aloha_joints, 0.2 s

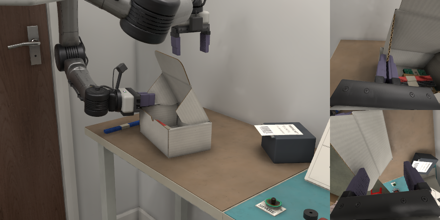R joints 64 9 -78 97 64 -99 -34, 449 58 284, 2 2 -100, 89 45 3, 76. L joints -9 15 -57 98 -86 -86 97, 322 121 110, 87 48 -7, 48 -88 -2, 2. Torso joints 492. Base. Camera 497 -1054 480, -10 94 -32, 99 11 0
[-0.152, 0.258, -0.987, 1.719, -1.495, -1.503, 1.700, 0.02, 1.118, 0.154, -1.359, 1.699, 1.116, -1.731, -0.589, 0.81, 0.492, 0.000, 0.000, 0.000]

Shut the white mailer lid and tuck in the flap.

[-0.152, 0.259, -0.987, 1.719, -1.494, -1.501, 1.706, 0.00, 1.123, 0.128, -1.373, 1.651, 1.138, -1.730, -0.663, 0.81, 0.492, 0.000, 0.000, 0.000]
